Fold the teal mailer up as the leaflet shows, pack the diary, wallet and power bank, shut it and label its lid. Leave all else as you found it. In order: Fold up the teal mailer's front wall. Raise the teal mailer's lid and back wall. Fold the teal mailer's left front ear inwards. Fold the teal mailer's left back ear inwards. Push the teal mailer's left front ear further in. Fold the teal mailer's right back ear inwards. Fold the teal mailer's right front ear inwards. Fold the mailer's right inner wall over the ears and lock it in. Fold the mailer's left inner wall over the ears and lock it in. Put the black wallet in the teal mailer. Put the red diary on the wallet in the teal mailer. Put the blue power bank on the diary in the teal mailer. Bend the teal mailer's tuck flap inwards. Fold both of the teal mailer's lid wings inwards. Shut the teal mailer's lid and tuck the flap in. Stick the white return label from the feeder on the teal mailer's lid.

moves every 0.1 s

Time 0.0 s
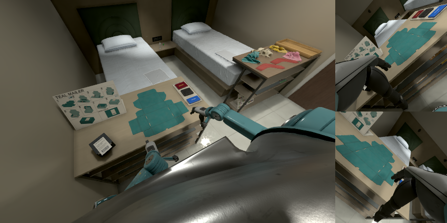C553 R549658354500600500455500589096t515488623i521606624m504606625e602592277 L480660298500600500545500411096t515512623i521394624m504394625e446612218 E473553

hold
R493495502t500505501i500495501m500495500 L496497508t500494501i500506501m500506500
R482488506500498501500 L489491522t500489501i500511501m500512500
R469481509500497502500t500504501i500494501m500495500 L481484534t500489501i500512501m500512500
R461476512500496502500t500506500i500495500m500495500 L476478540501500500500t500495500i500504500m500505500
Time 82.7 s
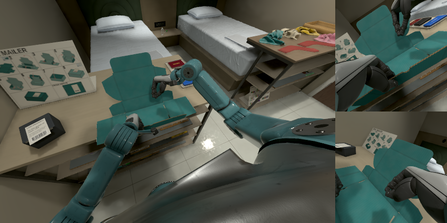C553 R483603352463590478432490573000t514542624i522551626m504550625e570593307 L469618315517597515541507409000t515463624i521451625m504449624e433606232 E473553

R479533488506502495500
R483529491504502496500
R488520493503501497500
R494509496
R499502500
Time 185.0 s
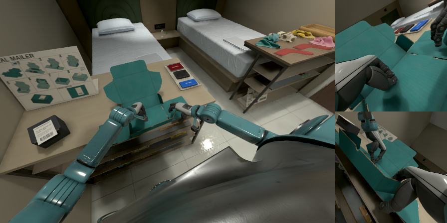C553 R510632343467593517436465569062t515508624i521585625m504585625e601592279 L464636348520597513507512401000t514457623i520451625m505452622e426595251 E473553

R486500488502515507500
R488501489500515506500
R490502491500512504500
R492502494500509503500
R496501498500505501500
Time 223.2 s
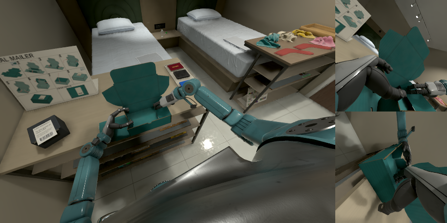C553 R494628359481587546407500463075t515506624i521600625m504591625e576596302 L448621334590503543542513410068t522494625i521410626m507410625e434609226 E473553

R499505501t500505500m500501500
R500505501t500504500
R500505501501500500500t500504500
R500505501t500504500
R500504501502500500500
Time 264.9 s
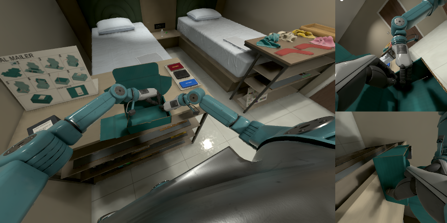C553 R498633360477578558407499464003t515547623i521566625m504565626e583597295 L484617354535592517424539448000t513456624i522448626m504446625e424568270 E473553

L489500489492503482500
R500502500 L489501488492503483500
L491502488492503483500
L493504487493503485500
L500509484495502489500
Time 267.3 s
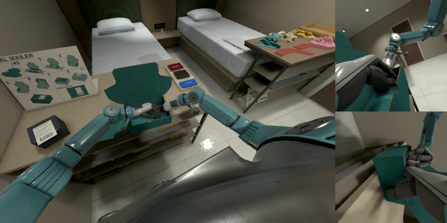C553 R498633360477578558407499464003t515547623i521565624m504565626e583597295 L487624336564577502437554444000t513456624i522448626m504446625e419583259 E473553

L503501495
L503501496
L502501497
L501500497
L501500497
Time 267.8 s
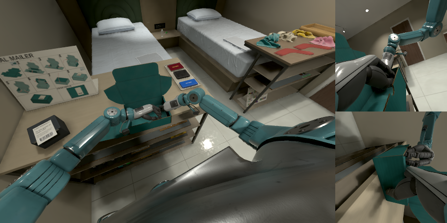C553 R498633360477578558407499464003t515547623i521565624m504565626e583597295 L488624334564577502437554444000t513456624i522448626m504447625e418585257 E473553

L501500497
L501500498
L501500498
L501500497
hold
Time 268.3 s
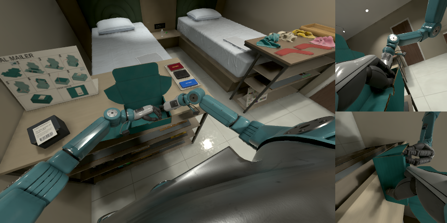C553 R498633360477578558407499463003t515547623i521565624m504565626e583597295 L488624332564577502437554444000t513456624i522448626m504447625e417585256 E473553

hold
hold
L498499505
L496496508
L495491508
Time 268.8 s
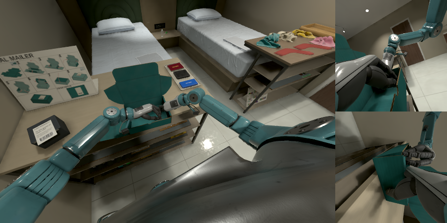C553 R498633360477578558407499464003t515547623i521565624m504565626e583597295 L487623334564577502437554444000t513456624i522448626m504447625e417584257 E473553

L495488506
L495485504e491491503
L495485503e490491502
L497490501e493494501
hold
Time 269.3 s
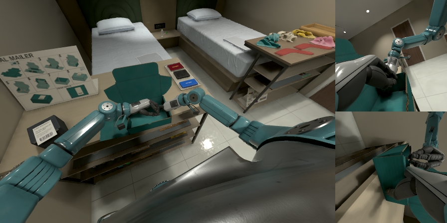C553 R498633360477578558407499464003t515547623i521565624m504565626e583597295 L485617336564577502437554444000t513456624i522448626m504447625e414580258 E473553

Rt502525487m501488495
hold
Lt501497500
R501504500
R501507500 Lt501497499
R501509500
R501512500
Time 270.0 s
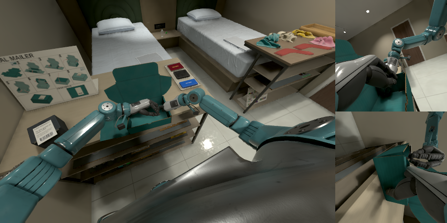C553 R498633360477578558407499464003t515547623i521565624m504565626e583597295 L485617336564577502437554444000t513456624i522448626m504447625e414580259 E473553

R501514499
R501516499t504525486i499486495m500489495
R501518500
R501518500
R501518500
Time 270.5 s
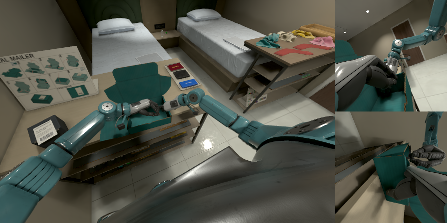C553 R498634360476579557407498464003t514547623i521565624m504565625e582597296 L485617336564577502437554444000t513456624i522448626m504447625e414581259 E473553

R501519500
hold
Lt500497499
hold
hold
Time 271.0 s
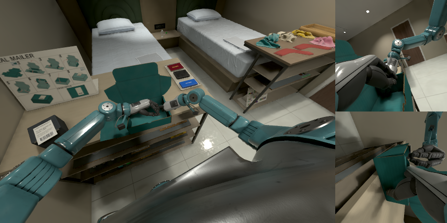C553 R498634360476579557407498464003t514547623i521565624m504565625e582597296 L485617336564577502437554444000t513456624i522448626m504447625e414581259 E473553

hold
Le503504498
Le508511495
L500501502e512515493
Le514516493
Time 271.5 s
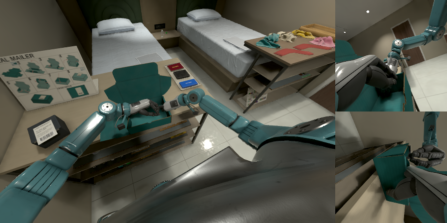C553 R498634360476579557407498464003t514547623i521565624m504565625e582597296 L485617336564577502437554444000t513456624i522448626m504447625e417584257 E473553

Le516515494
Le518515494
Le520514495
L500501502e521512496
Le522510497
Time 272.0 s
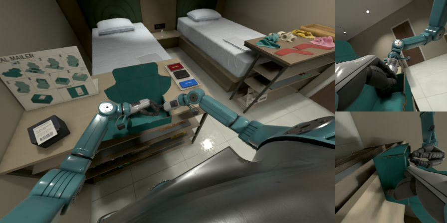C553 R498634360476579557407498464003t514547622i521565624m504565625e582597296 L485617336564577502437554444000t513456624i522448626m504447625e426592255 E473553

hold
hold
hold
R501516499 L489494501t501498499i500502499
R502513498 L480488499499498500500t500506501i501494501m500493501e481498494
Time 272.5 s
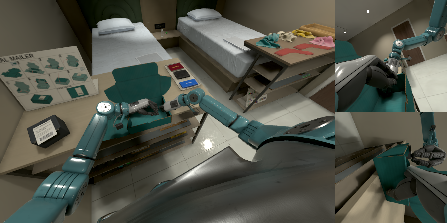C553 R498634360476579557407498464003t514547622i521565624m504565625e582597296 L482615335564577503437554444000t513456624i522448626m504446625e429593254 E473553

R502510498 L478489495497494502500t500522502i501479502m500485501
R502508497 L482494491495489504500t500530501i501470501m500474500
R502506497502498499500 L485497489494486505500t501527500i499475499m500481500
R502504497502496499500 L487499488494485505500t501515499i498487498m500486499
R502504498502494499500 L488500488494484505500
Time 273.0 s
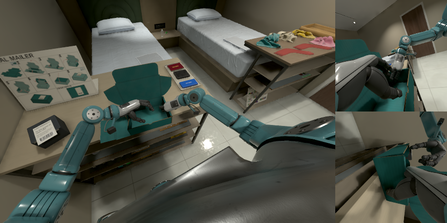C553 R498634359476579556408499461003t514547622i521566624m504565625e583596295 L473613330556582509448543427055t514488625i522417626m504419625e418596243 E473553

R502504500502494500500 L488500489493484505500
L489500489493484505500
R501504500501498500500 L489500489493484506500t501500500i500501500
L489500489493484506500
L488501489493483506500
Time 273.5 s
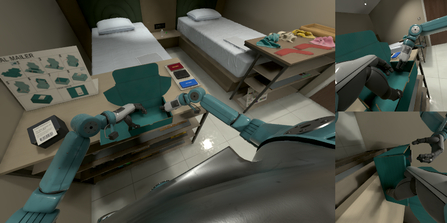C553 R498633359473578556410499457003t515547622i521566624m504565625e584595297 L467613324544589513468529410057t515489625i521417626m504417625e413599233 E473553

L488500489493483505500
L488500489493484505500
L488501489493484506500
L488500490494485506500
L491500492495487505500
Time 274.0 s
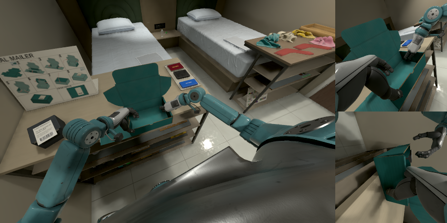C553 R498633359473578556410499457003t515547622i521566624m504565625e584596297 L460613319532594514492517402057t515489625i521417626m504417625e415602228 E473553

L493500494496491503500
Rt503524487i499485495 L497501497498495502500
hold
L500501500
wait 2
R502506500
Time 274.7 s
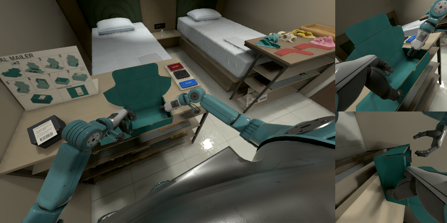C553 R498634359473578556410499457003t514547622i520566624m504565625e584596297 L458613317528595513500514401057t515489625i521417626m504417625e416603228 E473553

R502508500
R502510500
R501512500
R502512500501499499500
R502512500
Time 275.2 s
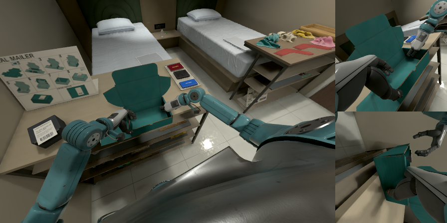C553 R498634359473579555410499457003t514547622i520566624m504565625e583596297 L458613317528595513500514401057t515489625i521417626m504417625e416603228 E473553

hold
hold
R502513500 L500510501499501500500
L499519500
L498524499500501500500
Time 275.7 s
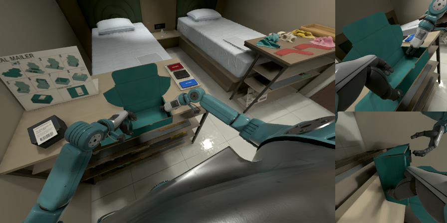C553 R498634359473579555410499457003t514547622i520566624m504565625e583596297 L458617317528595512499513401057t515489625i521417626m504417625e416603227 E473553

L497524500500502500500
L495519500
L492512500
L490506499
L490503499
